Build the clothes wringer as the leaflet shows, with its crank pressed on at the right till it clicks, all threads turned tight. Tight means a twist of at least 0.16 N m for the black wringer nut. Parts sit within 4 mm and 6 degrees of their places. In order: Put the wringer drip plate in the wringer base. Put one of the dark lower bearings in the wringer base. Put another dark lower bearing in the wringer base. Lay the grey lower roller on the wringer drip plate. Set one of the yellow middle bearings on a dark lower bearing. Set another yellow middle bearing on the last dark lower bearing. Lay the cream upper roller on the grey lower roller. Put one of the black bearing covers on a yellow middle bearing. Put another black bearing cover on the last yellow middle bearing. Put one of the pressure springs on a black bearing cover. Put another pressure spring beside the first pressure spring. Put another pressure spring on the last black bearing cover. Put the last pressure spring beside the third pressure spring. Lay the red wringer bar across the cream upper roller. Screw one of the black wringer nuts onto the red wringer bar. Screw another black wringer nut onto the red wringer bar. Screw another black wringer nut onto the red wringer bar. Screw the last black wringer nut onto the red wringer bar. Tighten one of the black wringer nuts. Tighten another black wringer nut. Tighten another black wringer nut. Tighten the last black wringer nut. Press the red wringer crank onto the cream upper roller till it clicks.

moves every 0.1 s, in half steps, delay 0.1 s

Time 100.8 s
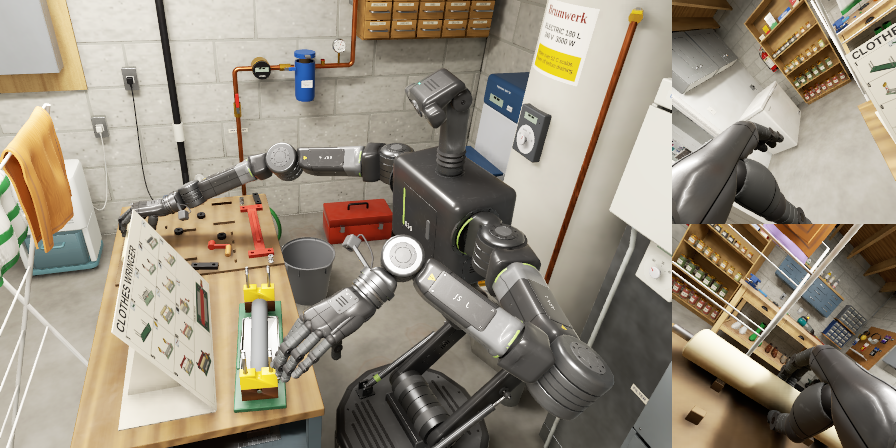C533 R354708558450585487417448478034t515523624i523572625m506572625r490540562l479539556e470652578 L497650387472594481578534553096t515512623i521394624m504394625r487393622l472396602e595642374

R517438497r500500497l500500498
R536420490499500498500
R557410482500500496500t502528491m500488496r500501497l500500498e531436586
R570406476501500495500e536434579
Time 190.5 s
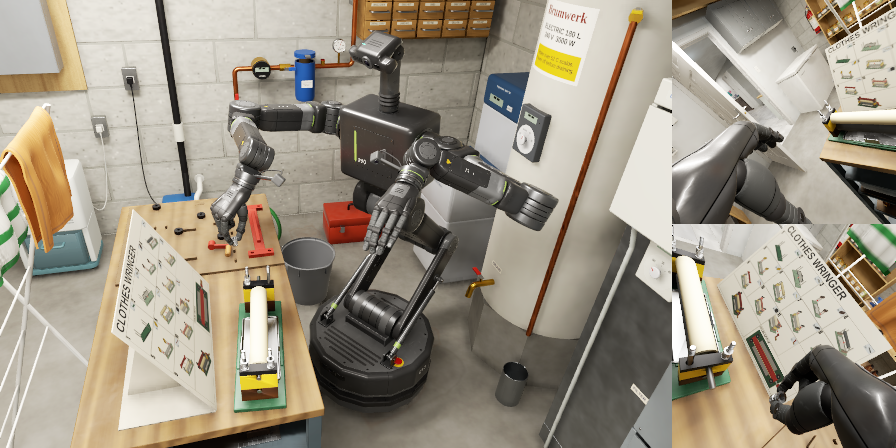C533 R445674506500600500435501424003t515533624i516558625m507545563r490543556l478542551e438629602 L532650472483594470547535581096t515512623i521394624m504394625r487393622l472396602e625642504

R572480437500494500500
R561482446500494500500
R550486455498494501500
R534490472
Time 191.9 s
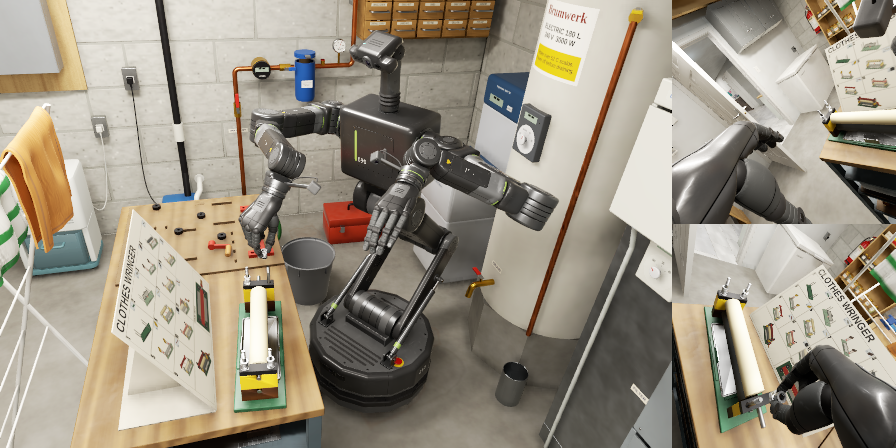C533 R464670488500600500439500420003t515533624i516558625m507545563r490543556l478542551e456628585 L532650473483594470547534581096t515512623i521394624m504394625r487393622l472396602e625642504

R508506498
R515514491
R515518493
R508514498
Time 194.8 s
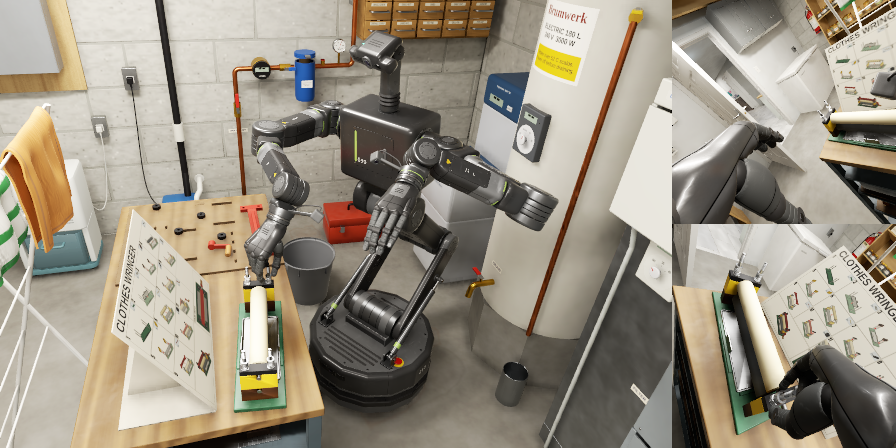C533 R466687487500600500439500420012t515528624i515566626m507544569r490541561l478540555e457637583 L532650473483594470547534581096t515512623i521394624m504394625r487393622l472396602e625642504

R500470504m499500503l501499504
R500470504m499500502r500500502
R500478504r500501501
R499488503m500500502r500501501
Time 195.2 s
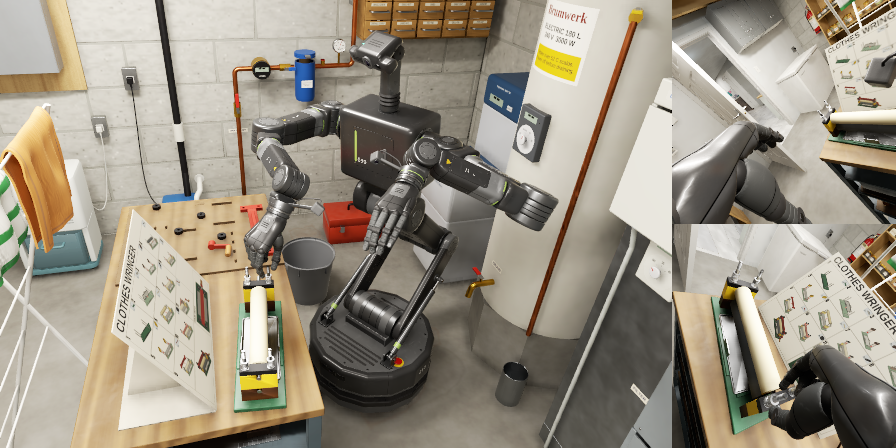C533 R466682487500600500439500420013t515528624i515566626m506544572r490539565l479539559e457635583 L532650473483594470547534581096t515512623i521394624m504394625r487393622l472396602e625642504

Rr500501501
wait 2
Rt500499500i500502500m500500501
Rt499491502i500512502m499501512
Rt499477502i502524502m499510532
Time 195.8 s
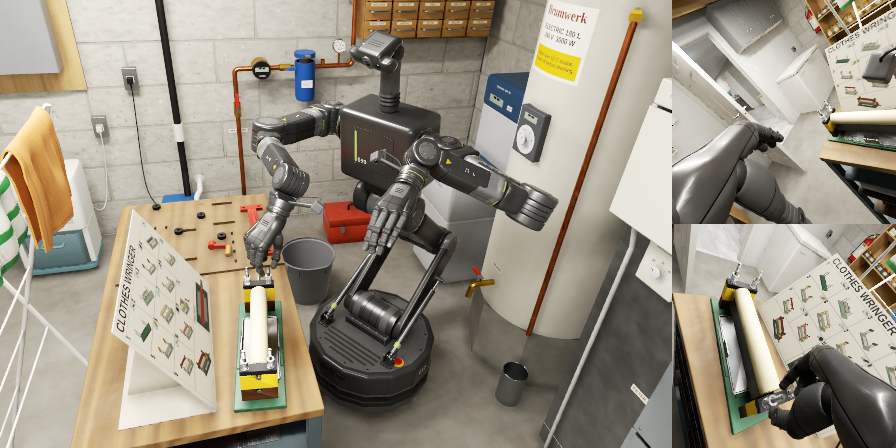C533 R466682487500600500439500420013t515527624i515567626m506544575r490540566l479539559e457635583 L532650473483594470547534581096t515512623i521394624m504394625r487393622l472396602e625642504

Rt500467499i506532499m498539546
Rt501469497i505526497m500561538
Ri503516497m501547520
Ri504507498m502529503
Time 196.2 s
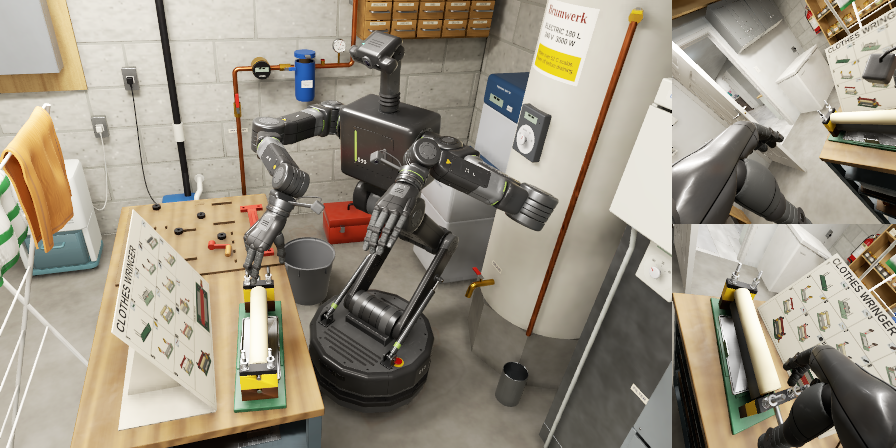C533 R466682487500600500439500420088t515493624i520602625m505589626r490540566l479539559e457635583 L532650473483594470547534581096t515512623i521394624m504394625r487393622l472396602e625642504

hold
hold
R499476510500502500500t500505501i501495500m500495499
R496454516t500511501i501490500m500489499
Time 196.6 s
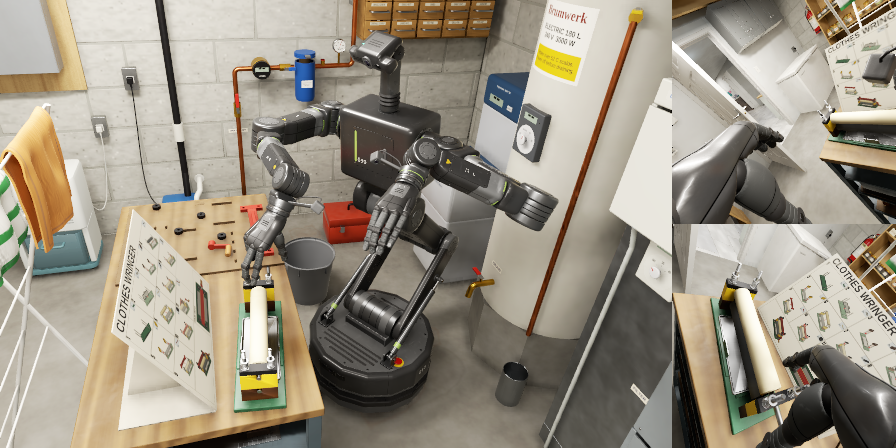C533 R466681487500600500439500421096t515489623i523602626m507605626r490540566l479539559e457634583 L532650472483594470547534581096t515512623i521394624m504394625r487393622l472396602e625642504

R495448522500504500500t500513501i500490500m500489500
R494462529500506500500t500513500m500488500
R490472548500510500500t499512500i500493499m500488500
R483484569500514500500t499513500i500490500m500488500
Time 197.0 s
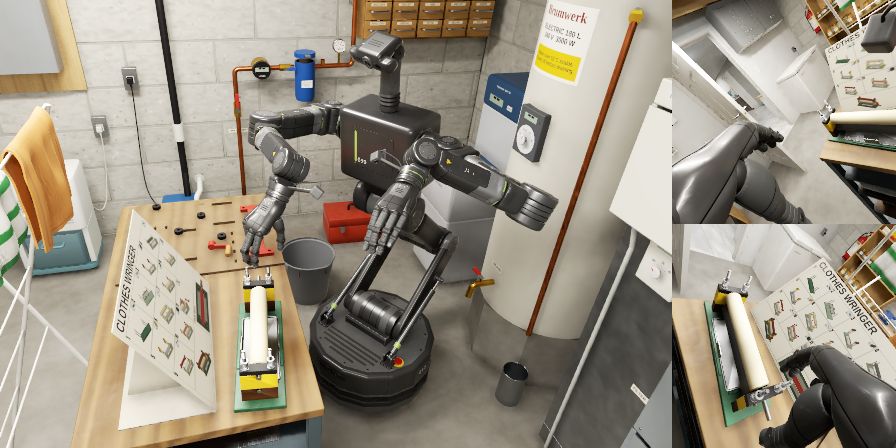C533 R465672493499600500436499424070t515505624i523591626m506589625r490540566l479539559e452629587 L532650473483594470547534581096t515512623i521394624m504394625r487393622l472396602e625642504

R477502589500518500500t500513500i500489500m500488500
R474520603500520500500t500504500i500489500m500495500e440498560
R473532610502522499500t500503500i500496500m500495500e440504567
R475536609502522499500t500498500m500499500e448504565
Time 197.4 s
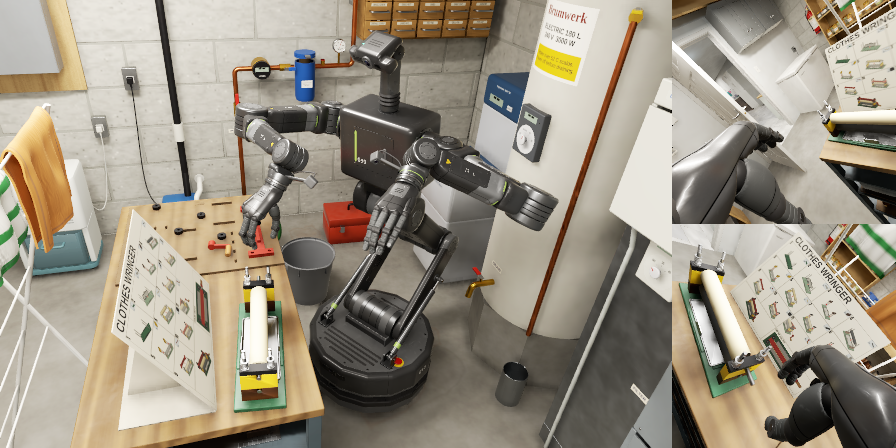C533 R461675510499600499427499432049t515515624i523578626m506579625r490540566l479539559e443629596 L531650473483594470547534581096t515512623i521394624m504394625r487393622l472396602e625642504

R476538606502522499500t500504500i500499500m500497500r500500499l500500499
R475538609502522499500t500501500i500498500r500500501l500501500
R473538610502522499500t500502500m500499500r500500501l500501500
R473538610502522499500t500506499i500496499m500497499r500500499l500500499
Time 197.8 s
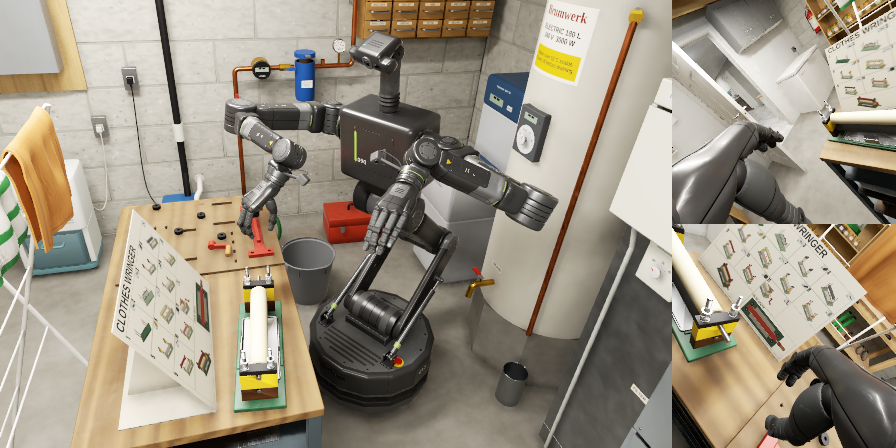C533 R456682531500600499417499444045t515516624i523577626m506576625r490540566l479539559e432631610 L532650473483594470547534581096t515512623i521394624m504394625r487393622l472396602e625642504

R473538610502522499500t500501500i500499500m500499500r500501500l500499500e468514571
R474538607502522499500
R474538607502522499500r500500501
R474538607502522499500m500501500
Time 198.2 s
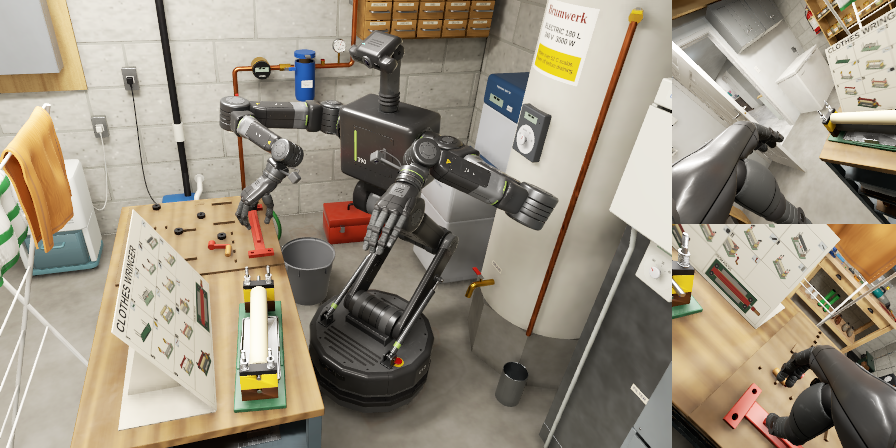C533 R450690553500600500410500457042t515518624i523576626m506575625r490541566l478539559e425634625 L532650473483594470547534581096t515512623i521394624m504394625r487393622l472396602e625642504

R475536604500520500500
R478532598500520500500e487516578
R482526581503516501500
R486518558503512501500
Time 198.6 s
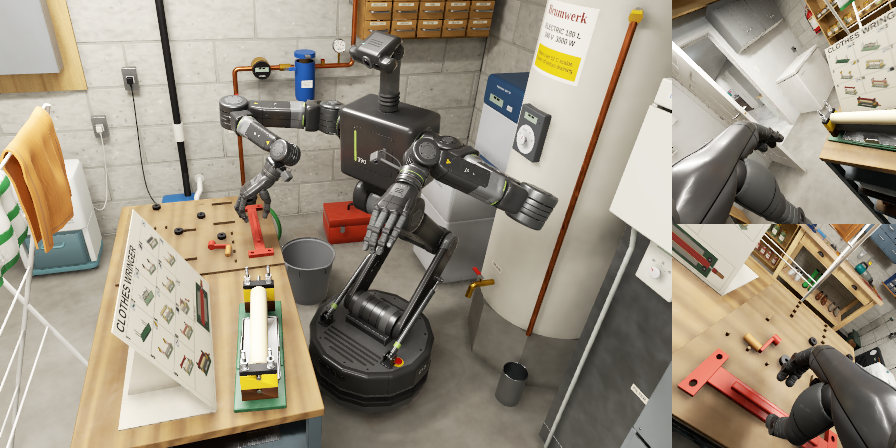C533 R445698574500600499404500471043t515518624i523576626m506576625r490540566l478539559e421639642 L531650473483594470547534581096t515512623i521394624m504394625r487393622l472396602e625642504

R493510530
hold
R501498502500500500500
hold
hold
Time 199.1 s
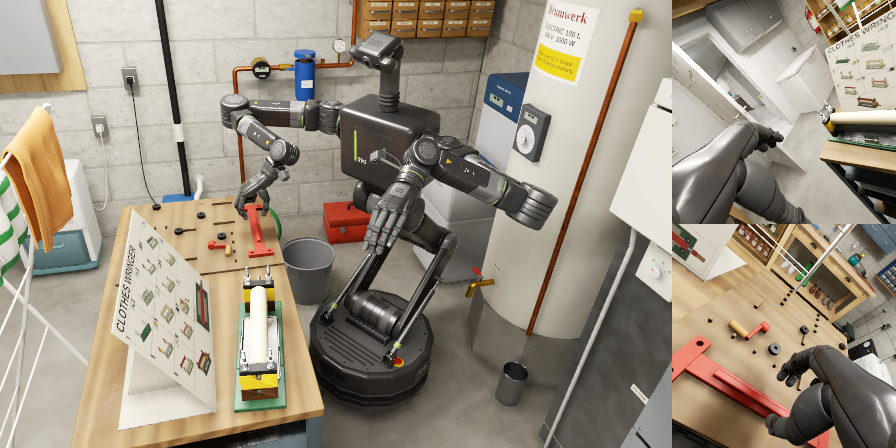C533 R444700579500600500403500475043t515518624i523576626m506576625r490540566l478539559e421641648 L532650473483594470547534581096t515512623i521394624m504394625r487393622l472396602e625642504

hold
R501518502
R501536502
R501546502
R500542500t500503500i500497500m500498500
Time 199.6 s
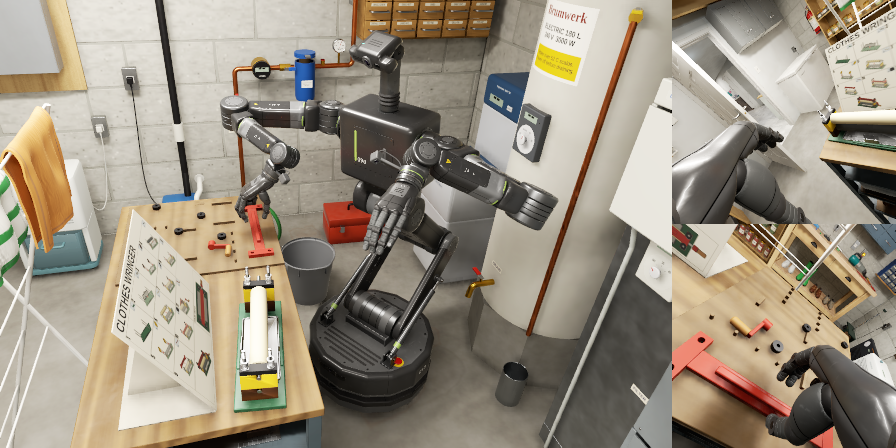C533 R444703580500600500403500475043t515518624i523576626m506576625r490540566l478539559e421643648 L532650473483594470547534581096t515512623i521394624m504394625r487393622l472396602e625642504

R501536502t500505500i500494500m500495500
R501528502t500505500e500508496
R501516502t500505500i500494500m500495500
R501506502t500504500i500494500m500495500
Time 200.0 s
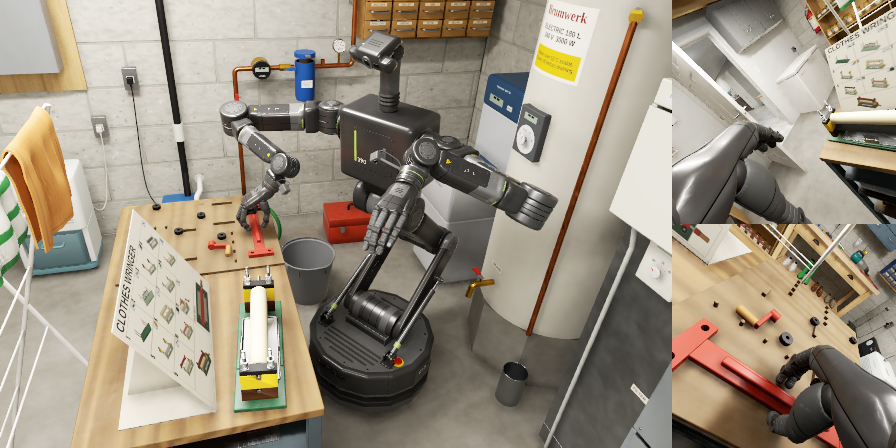C533 R444712579500600500403500475034t515522624i523570626m506572625r490540566l478539559e421646646 L531650473483594470547534581096t515512623i521394624m504394625r487393622l472396602e625642504

Rt500504500i500494500
Rt500504500i500499500m500495500
Rt500500499m500495500
Rt500502499i500496499m500499500
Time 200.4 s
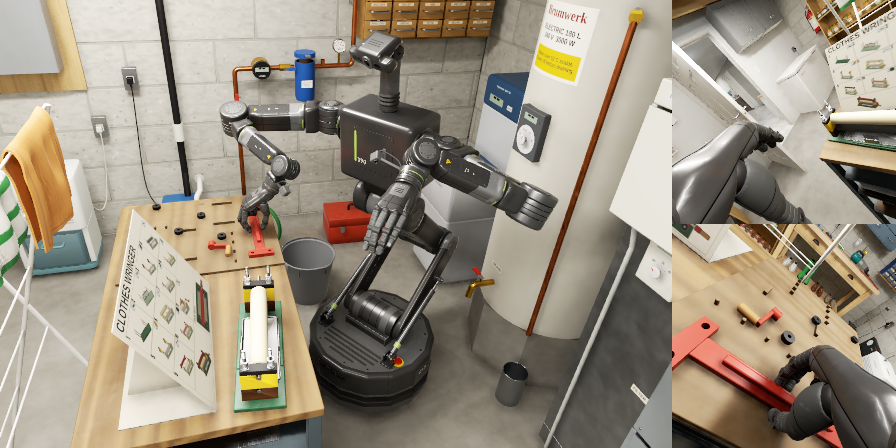C533 R444712579500600500403500475028t515525625i524567626m506567625r490540566l478539559e421646646 L532650473483594470547534581096t515512623i521394624m504394625r487393622l472396602e625642504

Rt501511497i499491498m500497498r500500498l501501499
Rt502521495i499488497m499493497r500500497l501501498
Rt502526492i498486496m499490496l501501497
Rr500500497
Rm500490496r500500497l500500498
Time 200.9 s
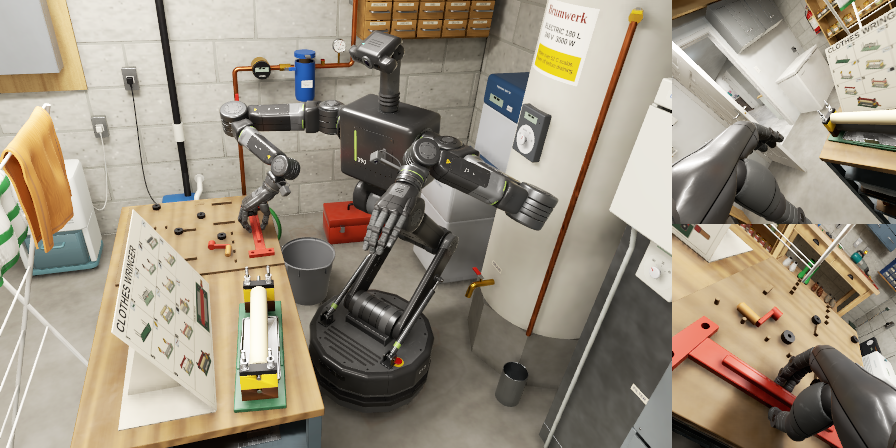C533 R444712579500600500403500475025t515526624i524566626m506566625r490540563l479540557e421647646 L532650473483594470547534581096t515512623i521394624m504394625r487393622l472396602e625642504

Rr500500497l500500498
Rr500500497l500500498
R500500500
Rr500500497l500501498
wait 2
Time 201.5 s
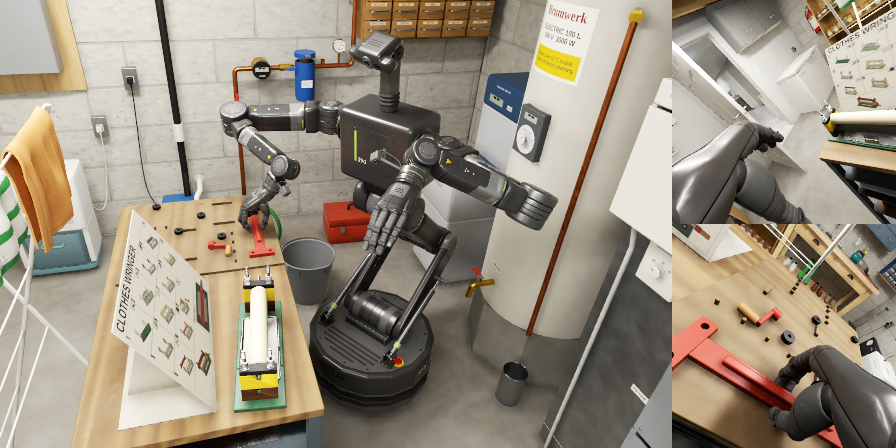C533 R444712579500600500403500475024t515526624i524566626m506566625r491540559l479540553e421647646 L532650473483594470547534581096t515512623i521394624m504394625r487393622l472396602e625642504

R502478499r499501499l500501498
R503456493
R513446468500498500500
R526448442500496500500r500501499
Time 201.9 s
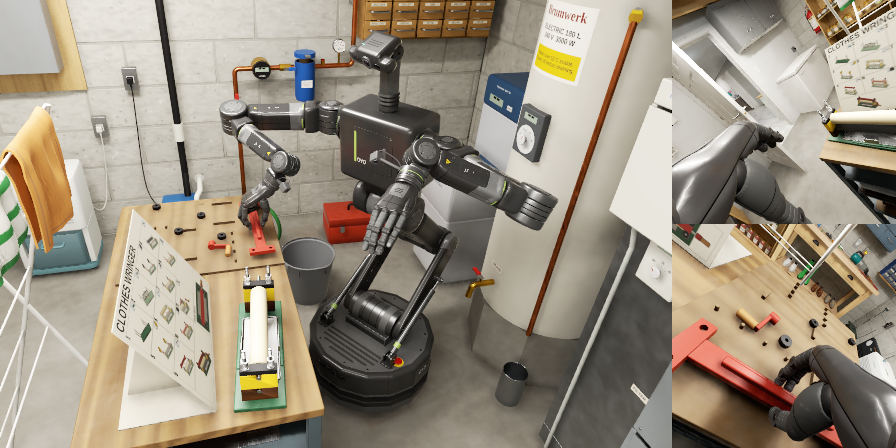C533 R445706577500600500403500474025t515526624i524566626m506566625r490541557l478541551e421644644 L531650473483594470547534581096t515512623i521394624m504394625r487393622l472396602e625642504

R537452419500494500500e513476410
R542452407498494501500e521474400
R546456402498494501500t503524493r500502499e527476399
R546454402498494501500e534478402
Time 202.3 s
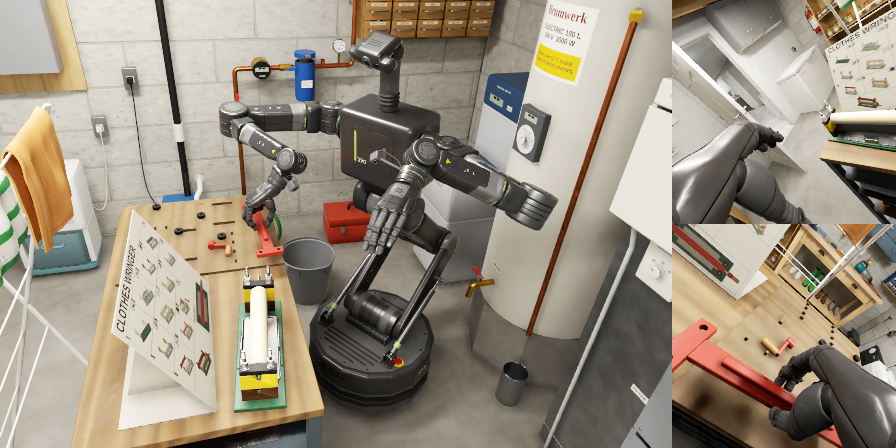C533 R453698558500600500404500470025t515526624i524566626m506566625r490542556l478541551e425639624 L531650472483594470547534581096t515512623i521394624m504394625r487393622l472396602e625642504

R544454403499494498500e542476407
R544454403499494498500e544478415
R544454403498494501500e549478419
R545456405498494501500e556480419
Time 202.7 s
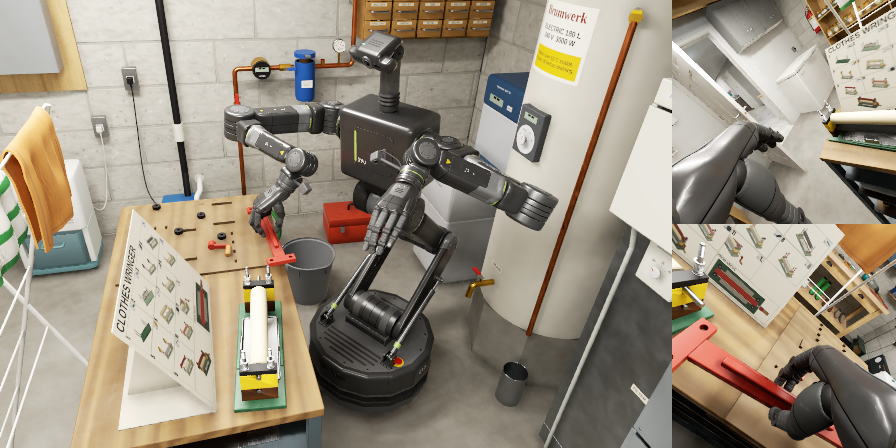C533 R461690540500600500406501467025t515526624i524566626m506566625r490543556l478541551e432636610 L532650473483594470547534581096t515512623i521394624m504394625r487393622l472396602e625642504

R543454406497494499500e558480427
R542454404497494499500e566480427
R544454403498492501500e571480431
R545456405498492501500e575482435
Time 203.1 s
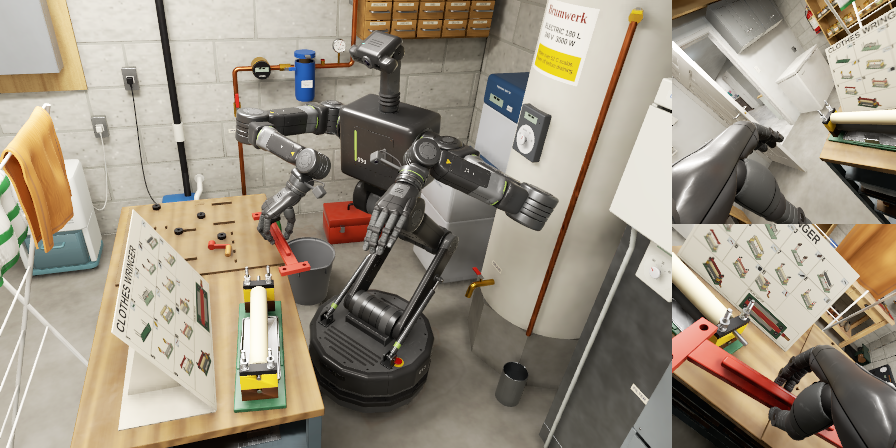C533 R470682520500600500407500463025t515526624i524566626m506566625r490543556l478541551e444632594 L532650473483594470547534581096t515512623i521394624m504394625r487393622l472396602e625642504

R543454408497494499500e580484439
R538458416497496499500e582488446
R530464430498496501500e574490457
R521474450498496501500e558494469
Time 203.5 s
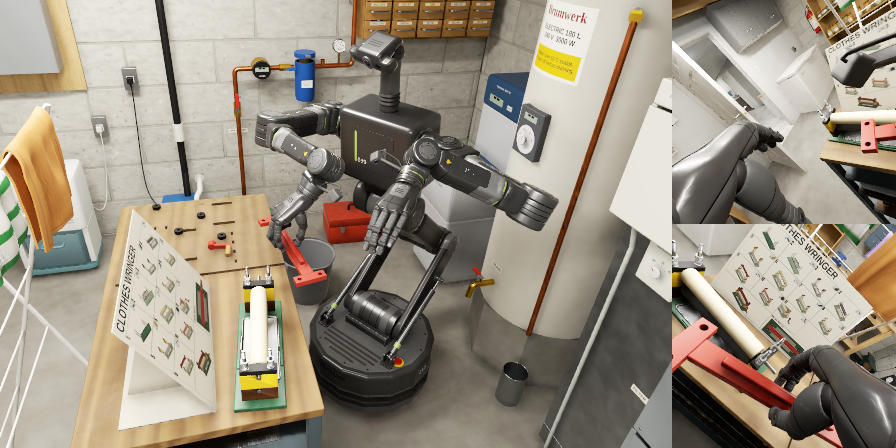C533 R479674501501600500409501459025t515526624i524566626m506566625r490543556l478541551e460629582 L532650472483594470547534581096t515512623i521394624m504394625r487393622l472396602e625642504

R510484475e533494485
hold
R498494504
hold
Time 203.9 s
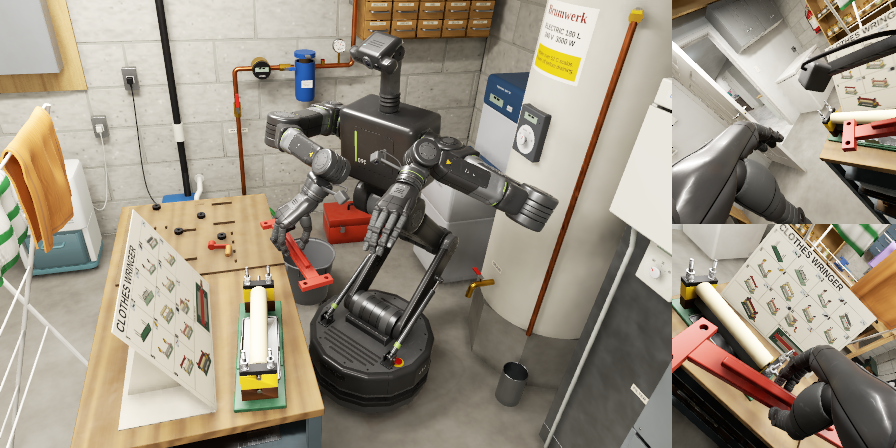C533 R482672496500600500409500458025t515526624i524566626m506566625r490543556l478541551e468628578 L532650473483594470547534581096t515512623i521394624m504394625r487393622l472396602e625642504

R499494503498500501500
B501502498
R500496504 B504509494
B509519487
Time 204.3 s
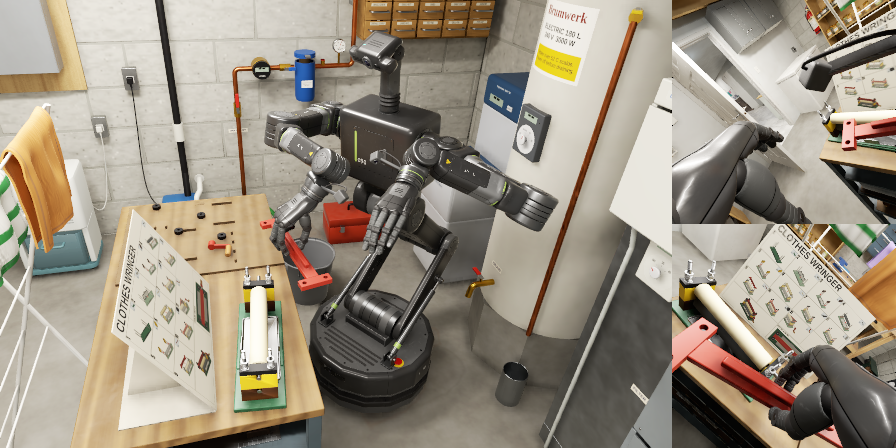C533 R481671496500600499409500458025t515526624i524566626m506566625r490543556l478541551e468628578 L531650472483594470547535581096t515512623i521394624m504394625r487393622l472396602e625642504

B514529481
B519537474
B523545469
B526551465
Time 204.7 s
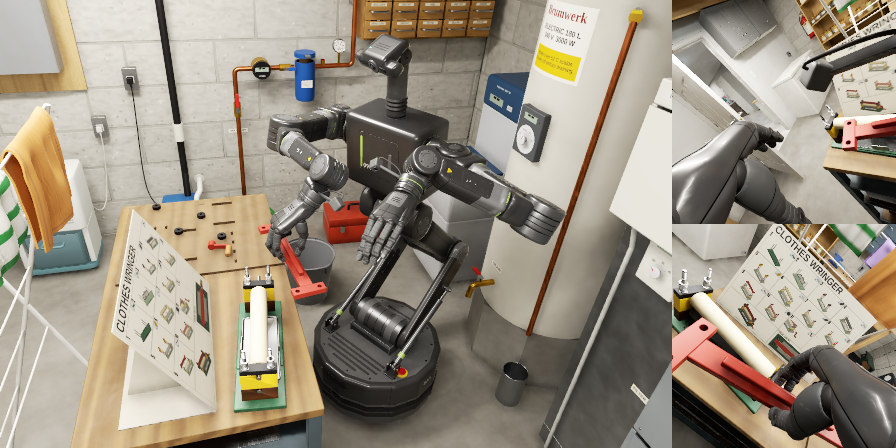C533 R479672485500600499406500465025t515526624i524566626m506566625r490543556l478541551e472628567 L527650458481594471553535577096t515512623i521394624m504394625r487393622l472396602e622642482

Rt504524492 B527553463
B528555461
B529555461
B528553463
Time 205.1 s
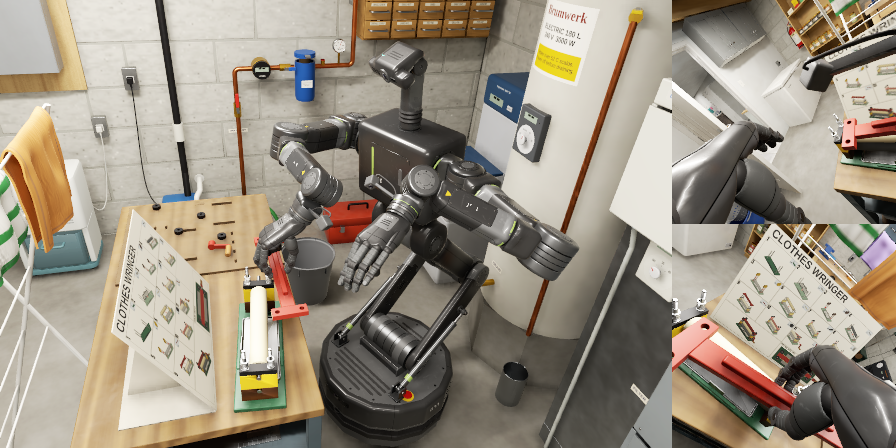C533 R474672471500600499403500475025t516526624i524566626m506566625r490543556l478541551e474628556 L519650439478594474560534572096t515512623i521394624m504394625r487393622l472396602e617642458

B526550466
B523546469
B520539473
B515530479
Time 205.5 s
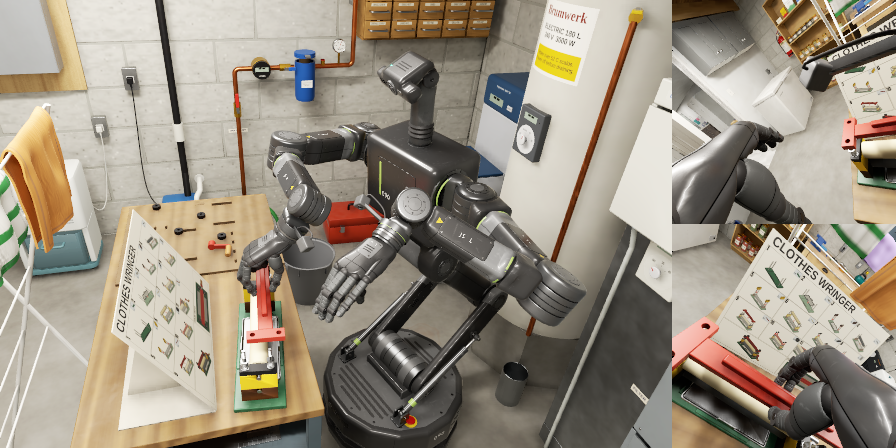C533 R467672455500600500401500485025t516526624i524566626m506566625r490543556l478541551e475627541 L508650419475594477568534565096t515512623i521394624m504394625r487393622l472396602e606642424

B510521485
B505511492
hold
hold
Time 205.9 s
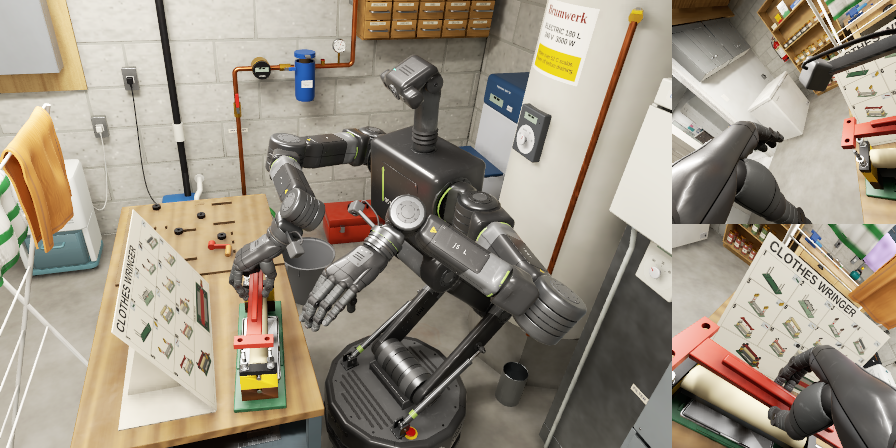C533 R464672452500600500401500488025t516526624i524566626m506566625r490543556l478541551e475627537 L505650415474594477570534563096t515512623i521394624m504394625r487393622l472396602e603642416

hold
hold
hold
hold
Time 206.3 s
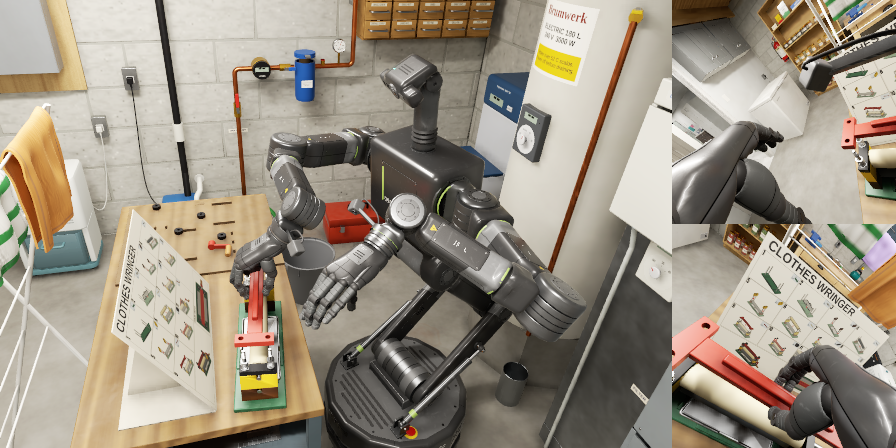C533 R464672453500600500401500488025t516526624i524566626m506566625r490543556l478541551e476627537 L505650415474594477570534563096t515512623i521394624m504394625r487393622l472396602e603642417

hold
hold
L500498504
hold
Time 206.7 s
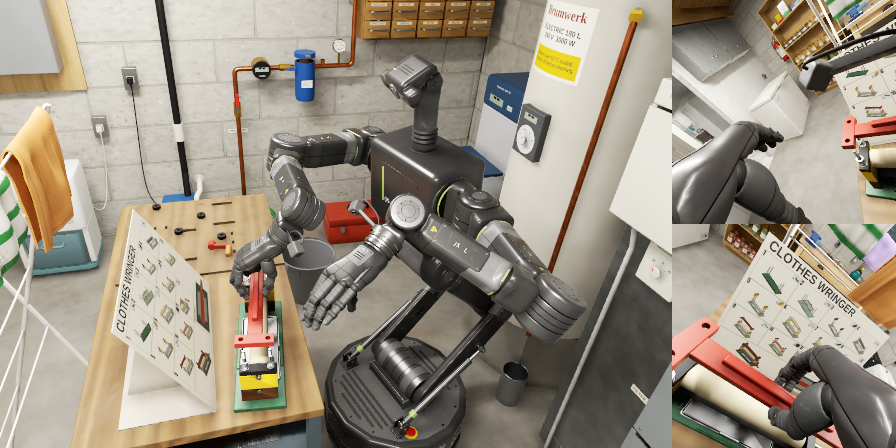C533 R464672453500600499401500488025t516526624i524566626m506566625r490543556l478541551e476627537 L505650415474594477570534563096t515512623i521394624m504394625r487393622l472396602e603642416

hold
L502498503
Rt502524492
R503498505
R503508505500498500500
R503518505497496499500
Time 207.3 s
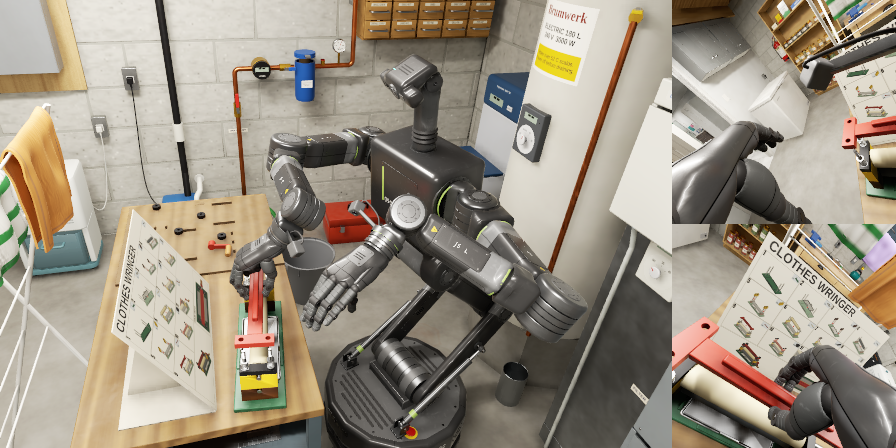C533 R465672453500600499401500488025t515527624i524566626m506566625r490543556l478541551e476627537 L505650415474594477570534563096t515512623i521394624m504394625r487393622l472396602e603642416

R500520504
R500516504
R502512503
R502512503
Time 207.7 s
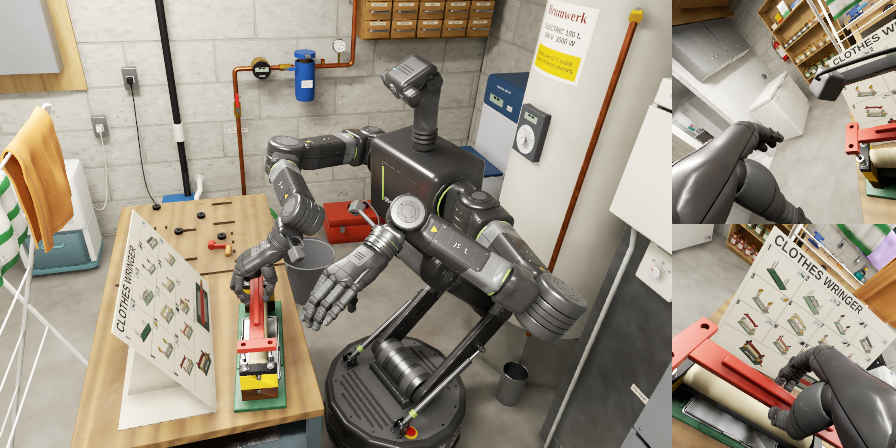C533 R464676453500600498401500486024t515527624i524566626m506566625r490543556l478541551e474630537 L505650415474594477570534563096t515512623i521394624m504394625r487393622l472396602e603642416

hold
hold
R503496505
hold
